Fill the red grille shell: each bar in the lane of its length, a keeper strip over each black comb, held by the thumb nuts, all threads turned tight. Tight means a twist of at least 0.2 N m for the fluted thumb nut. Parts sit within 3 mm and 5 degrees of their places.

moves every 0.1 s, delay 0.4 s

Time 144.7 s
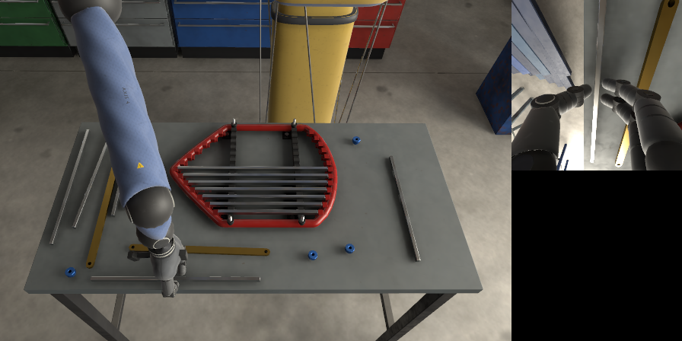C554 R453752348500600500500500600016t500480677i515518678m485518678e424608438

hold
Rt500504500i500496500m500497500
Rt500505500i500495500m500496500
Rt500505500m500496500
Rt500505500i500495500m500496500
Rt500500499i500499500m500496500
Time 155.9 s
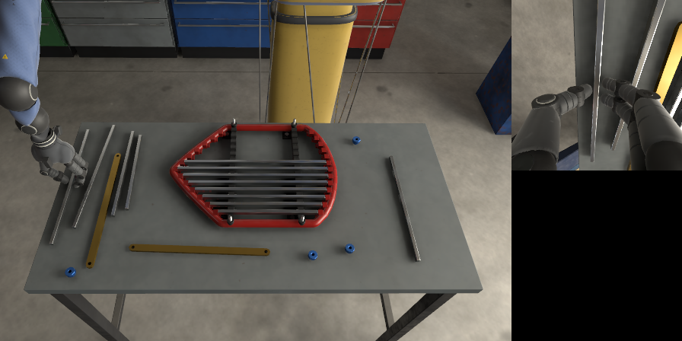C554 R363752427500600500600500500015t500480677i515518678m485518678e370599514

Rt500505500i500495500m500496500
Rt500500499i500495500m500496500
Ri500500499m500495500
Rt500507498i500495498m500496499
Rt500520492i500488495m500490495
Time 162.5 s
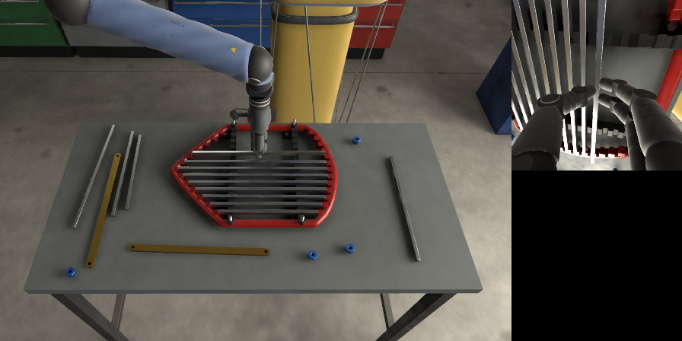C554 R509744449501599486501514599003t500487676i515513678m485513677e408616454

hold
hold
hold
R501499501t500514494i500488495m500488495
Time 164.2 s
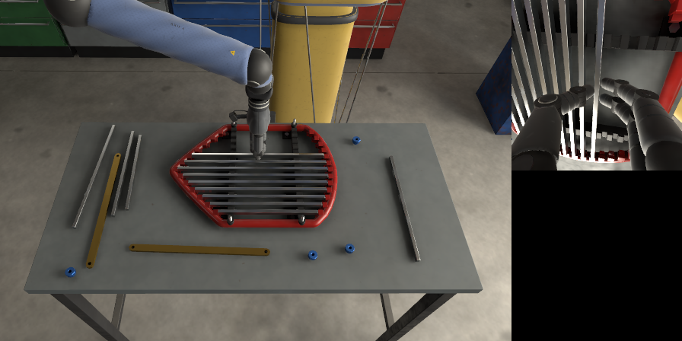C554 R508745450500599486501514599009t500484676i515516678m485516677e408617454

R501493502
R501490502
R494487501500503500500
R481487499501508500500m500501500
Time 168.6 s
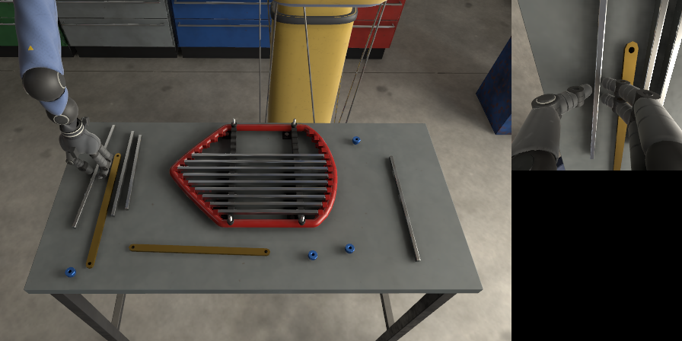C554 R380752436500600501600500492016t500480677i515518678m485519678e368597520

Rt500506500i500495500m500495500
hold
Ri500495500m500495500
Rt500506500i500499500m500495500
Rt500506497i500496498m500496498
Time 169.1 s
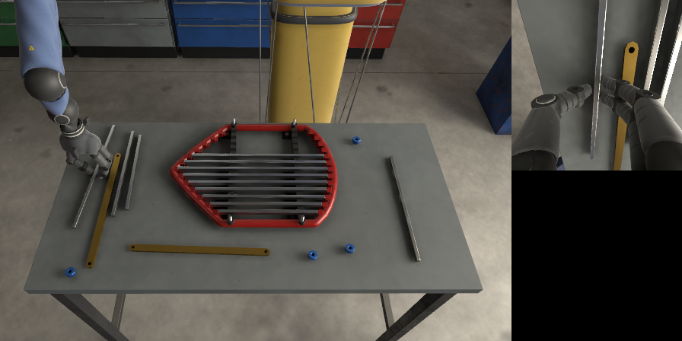C554 R380752436500600501600500492016t500480677i515518678m485519678e368598520

Rt500516492i500487494m500488494
Rt500526486i500480491m500481491
Rt500528485i500478490m500478490
hold
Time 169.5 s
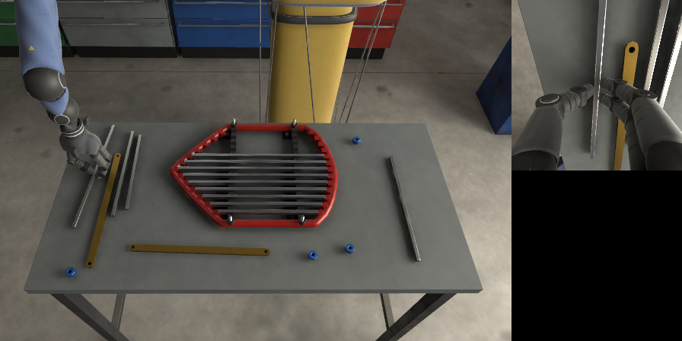C554 R380752436499600501600501492007t500484678i515514679m485514679e368597520

hold
R501488501
R501476502t500526486
R503463502
R508456502500498500500
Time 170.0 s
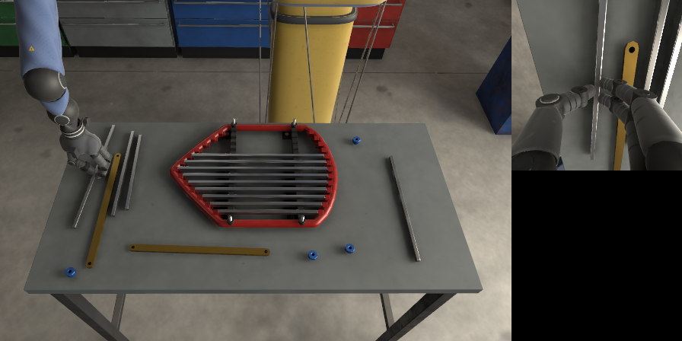C554 R380752436500600501600500492003t500487676i515513677m485513677e368598520

R522458503500492501500
R538468506500486501500
R549481507501483501500
R553491507501482501500
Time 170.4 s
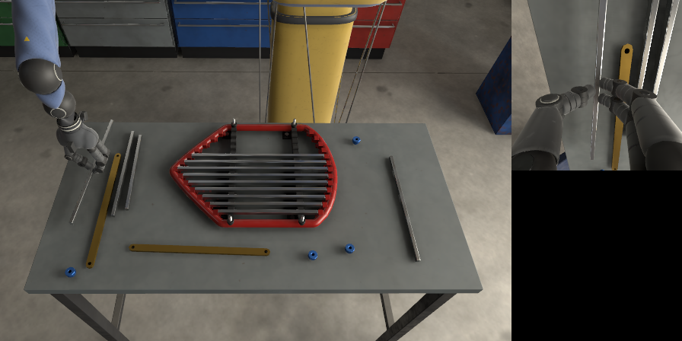C554 R380744436500600500600500492003t500487676i515513677m485513677e367595525

R554497508500481502500e503501485
R553499509500481502500e503501484
R553498509500481501500e503500482
R554498509499481500500
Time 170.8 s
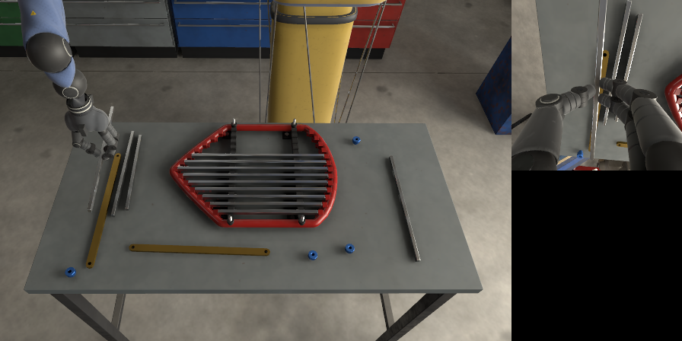C554 R393731438498600500600502509003t500487676i515513677m485513677e366593529

R554498509499481500500
R554499510499481501500
R553499509499481501500
R553498508499481501500
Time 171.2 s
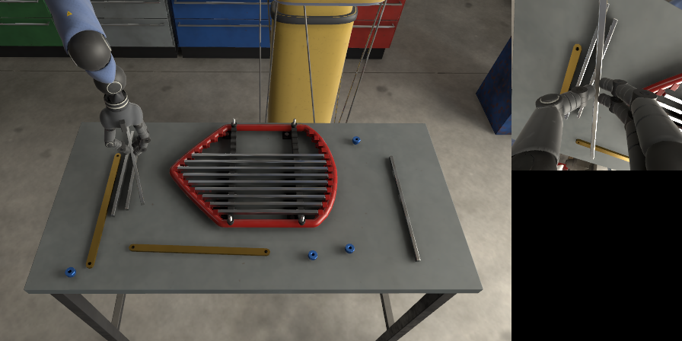C554 R415731441496600499593504536003t500487676i515513677m485513677e368593522

R553498508499482501500e510507469
R553498509499482500500e513506467
R553498509499481500500e515506465
R553498510499481500500
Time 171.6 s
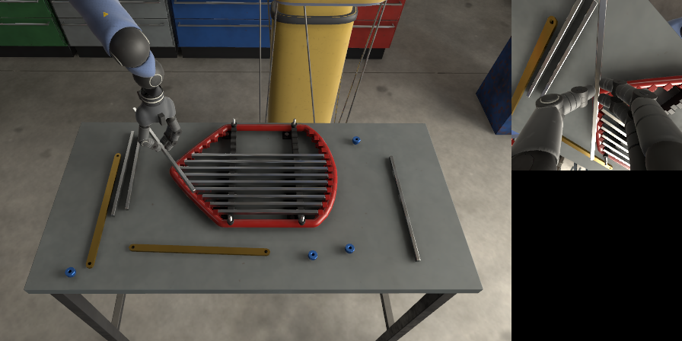C554 R437731445495600496580507560003t500487676i515513677m485513677e370596513

R553499510499481500500
R553499509499481500500
R554498508498481500500e527511457
R554498509498481500500
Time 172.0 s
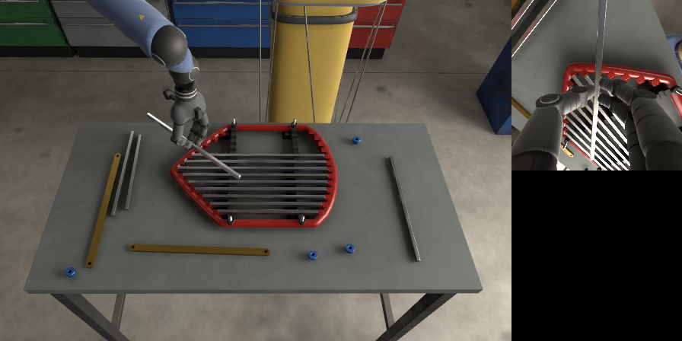C554 R459731448495600493560509579003t500487676i515513677m485513677e376599497

R553499510499481500500
R552501509499482500500
R549508509499483500500e536517462
R543514508498485500500
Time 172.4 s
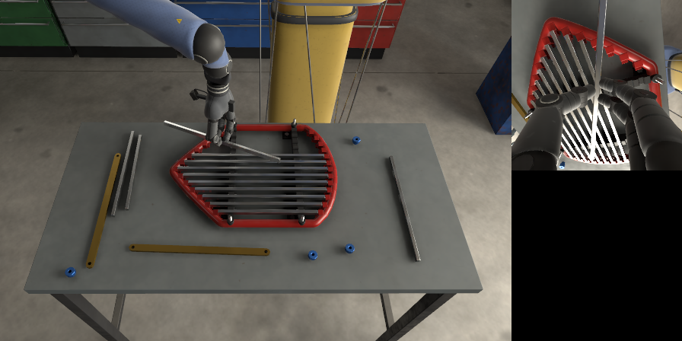C554 R481731451497599489536511593003t500487676i515513677m485513677e386604478

R529518505499490500500
R514519504500495500500
R504512502
hold
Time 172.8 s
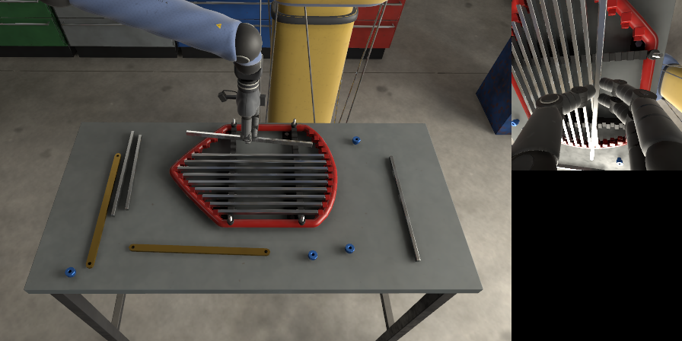C554 R503733455500599487510513599003t500487676i515513677m485513677e401610459

hold
hold
R502498501
R502498501499500500500
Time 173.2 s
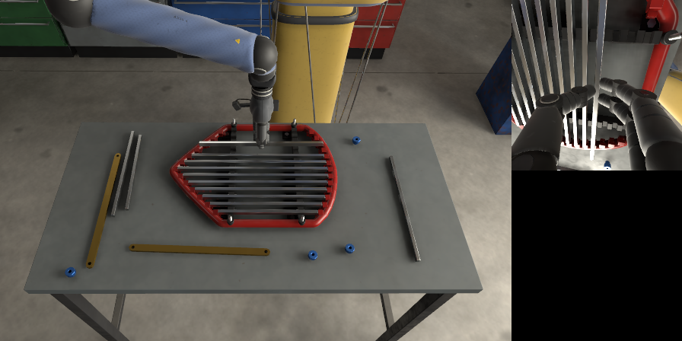C554 R510740456501599487500513599003t500487676i515513677m485513677e409618453

R501501501
R501507501
R501510501500499500500
R502509501
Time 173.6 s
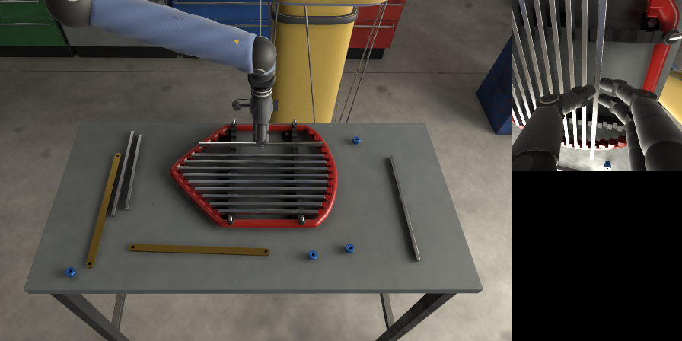C554 R510740456501599487500513599003t500487676i515513677m485513677e408618454

R501506501
R500503501
hold
R499499501
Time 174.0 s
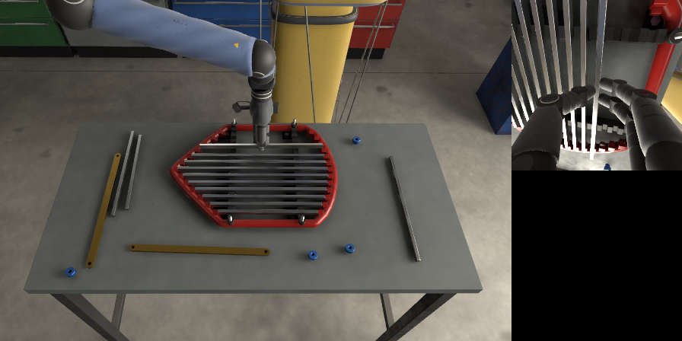C554 R511743456502599486500514599003t500487676i515513677m485513677e408620454

hold
hold
hold
Rt500513494i500489495m500489495
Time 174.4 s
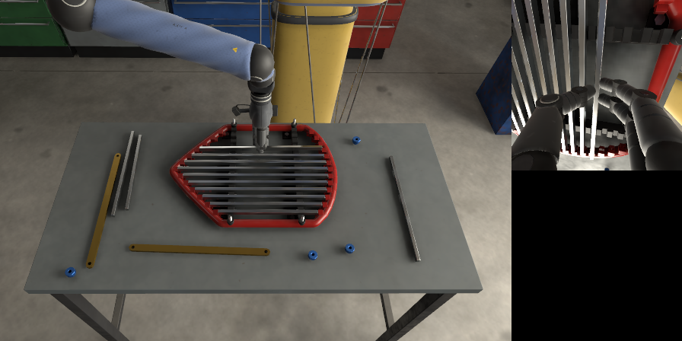C554 R510745456502599486500514599003t500487676i515513677m485513677e408621455

Rt500499500i500499500m500499500
Rt500499500i500501500m500501500
Rt500498500i500502500m500502500
R501499501
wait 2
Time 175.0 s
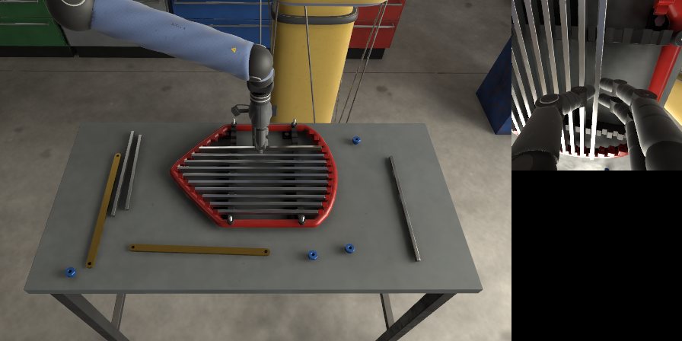C554 R510746456502599486500514599005t500486676i515513678m485513678e407621456

hold
hold
hold
R501497501
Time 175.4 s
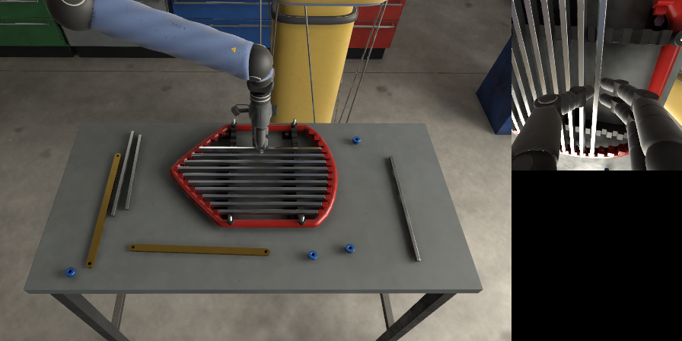C554 R510745456502599486500514599008t500485676i515515678m485515678e407621456

R501496502t500498500
R501493502
R501490502t500499500e499491499
R508487498500497501500i500501500m500501500e505492492
R520487492500492501500e515493483
R533489486501487501500t500499501e525496475
R542493481502484501500e532498470
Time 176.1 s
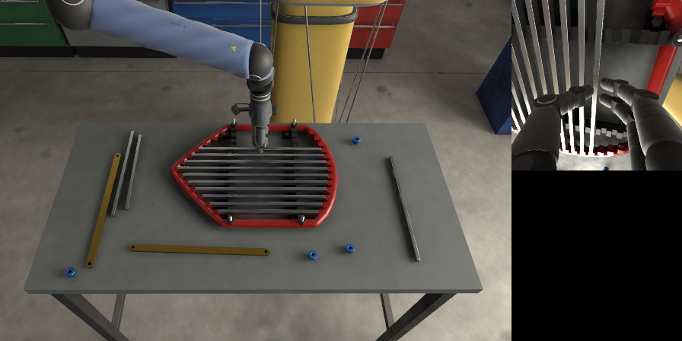C554 R510744456502599486499514599010t500483676i515515678m485515678e407621456

R547496479502481501500e537499469
R549498479502480501500e538500470
R548498479502480501500e539501473
R547498479501481501500e539500475
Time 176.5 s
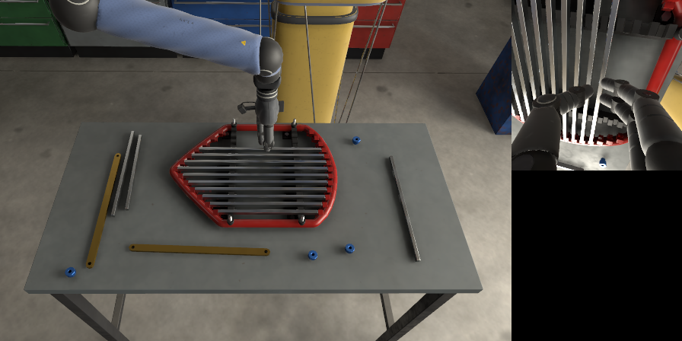C554 R517740453503599486489514598011t500483676i515516678m485516678e414618448

R547498479501481501500e540498476
R548499480501480501500e541499478
R548499479501480501500e542499480
R548498479501481501500e541496481
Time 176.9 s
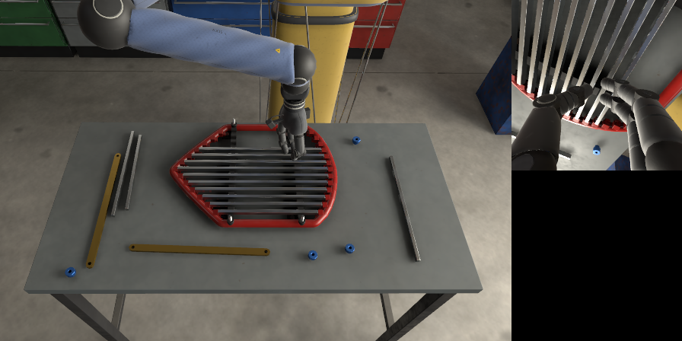C554 R537739444504599491462510592012t500482677i515516678m485516678e433618434

R548498479501481501500
R548498479501481501500
R548499479501480501500
R548499479500480501500
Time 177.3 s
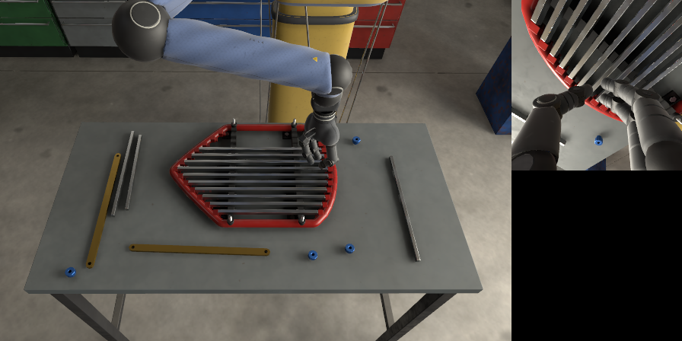C554 R556739435505600494437508577012t500482677i515516678m485516678e452617424

R548498479500481501500
R548498479500481501500
R548498479500480501500e551490492
R548499479499480502500e553490494
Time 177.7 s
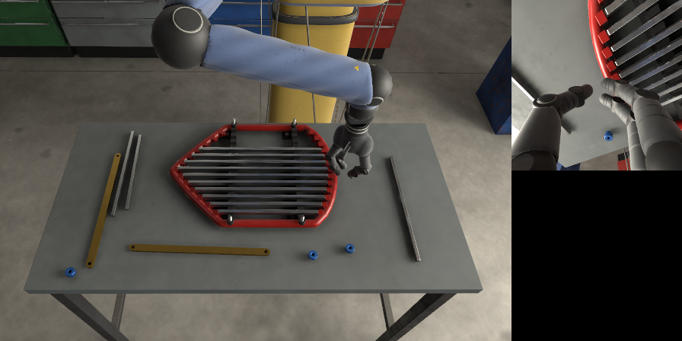C554 R576739426504600498417505556012t500482677i515516678m485516678e473616417

R546500480499481502500
R544503482500482501500
R536507485499486501500
R524512490499490501500
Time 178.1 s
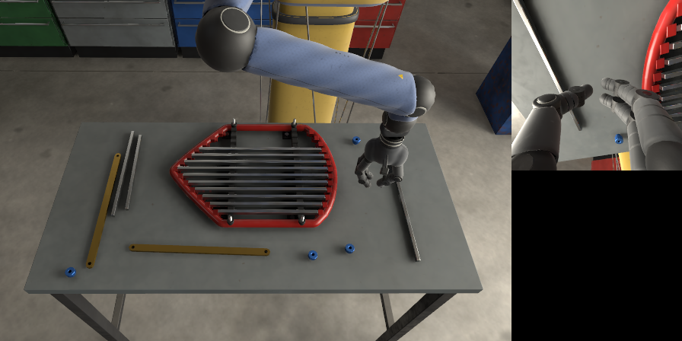C554 R596739416503600500405502530012t500482677i515516678m485516678e495613413

R513512495499495500500
R505506499
hold
hold
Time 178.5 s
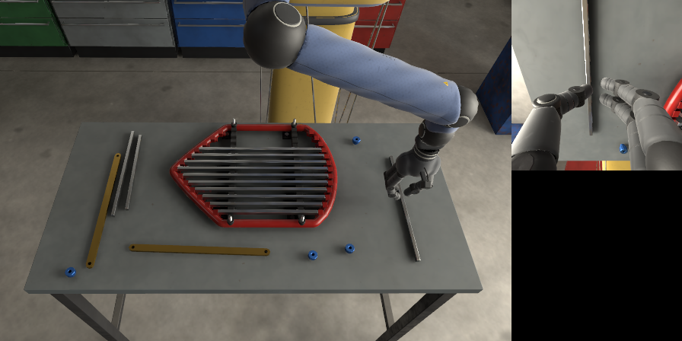C554 R614741408500600501400500505012t500482677i515516678m485516678e516611412

hold
R501508500500499500500t500498500i500502500m500502500
R501516500
R500517500
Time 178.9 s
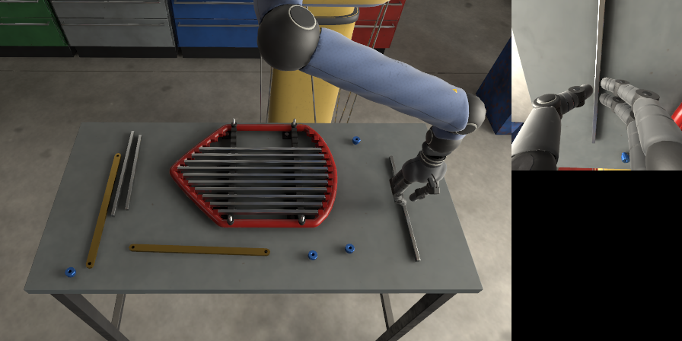C554 R618744407500600500400500500012t500482677i515516678m485516678e520613413

R501512500
R501508502
R501504502
R500501501
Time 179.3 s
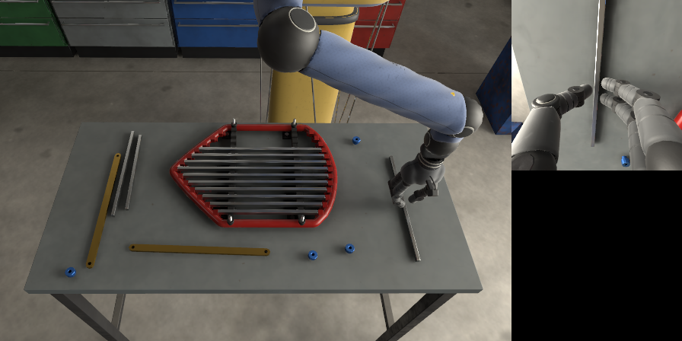C554 R617748406500600500400500500014t500480677i515518678m485517678e521615414

hold
hold
hold
hold
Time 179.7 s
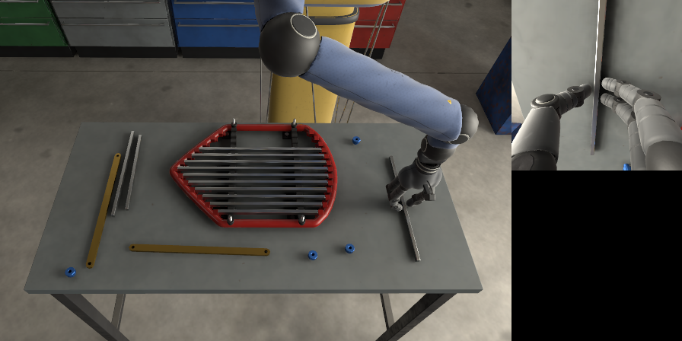C554 R617752406500600500400500500015t500480677i515518678m485518678e521618414

Rt500505500i500496500m500496500
hold
Rt500505500i500496500m500495500
Rt500501500i500496500m500495500
Ri500495500m500499500
Rt500506498i500497499m500496499
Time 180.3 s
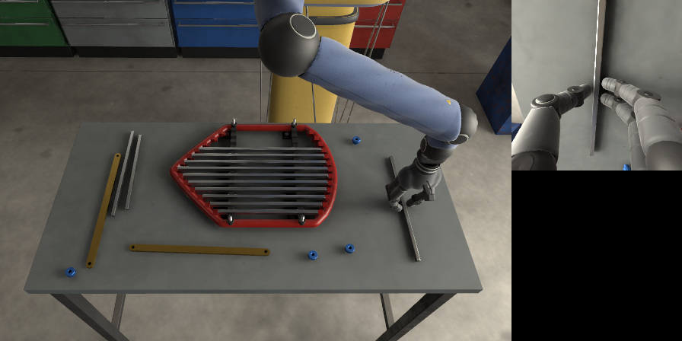C554 R617752406500600500400500500014t500481677i515517678m485517678e521618414

Rt500518492i500490495m500489495
Rt500527486i500482491m500481491
Rt500528484i500479489m500478489
Ri500479490
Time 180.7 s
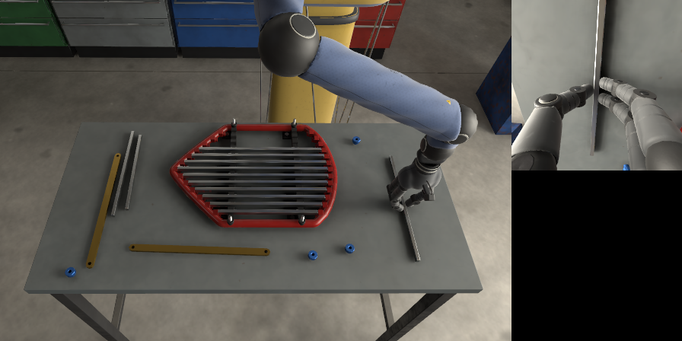C554 R617752406500600500400500500007t500483677i515513678m485514678e521618414

Rt500527486
hold
hold
R501488501
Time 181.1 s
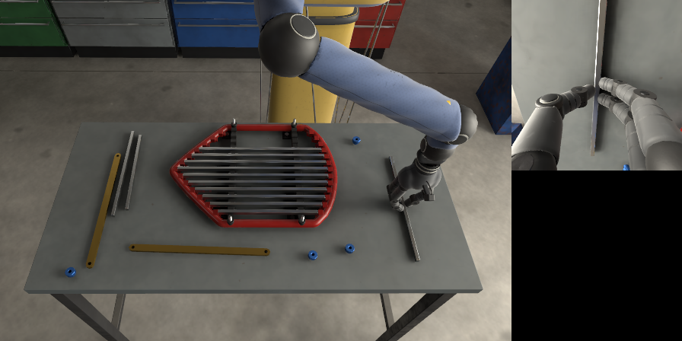C554 R617752406500600500400500500003t500487676i515513677m485513678e521618414

R501475501
R499462502500501499500
R495456505500503499500
R480460511500509499500
R467471520500514499500
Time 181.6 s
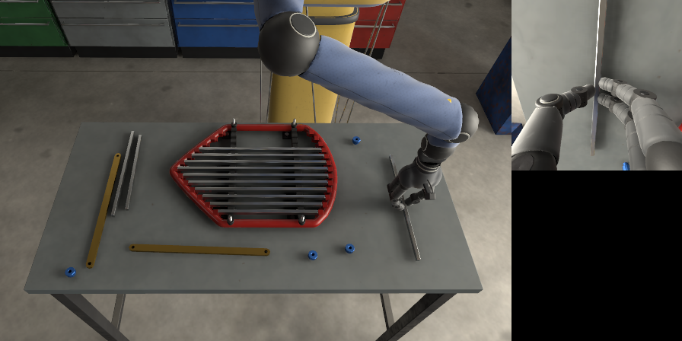C554 R617749406500600500400500500003t500487676i515513677m485513678e521617414

R457484524501518499500
R455493525501519499500
R455499525501520499500e451505504
R456499526500520499500e451505506
